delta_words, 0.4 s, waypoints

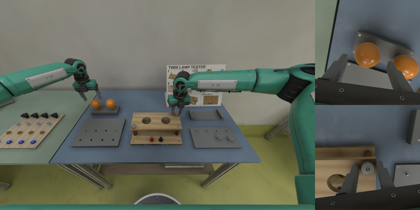R 112 449 427, 0 100 0, 99 0 16, 36. L -417 424 530, 0 100 0, 99 0 17, 79. Base. Head 0 42. Camera 553, 0 67 74, 100 0 0

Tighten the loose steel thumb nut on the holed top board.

R left 1 down 1 ccw 36 close 20 L right 1 tipaway 0 B500500500 E499500
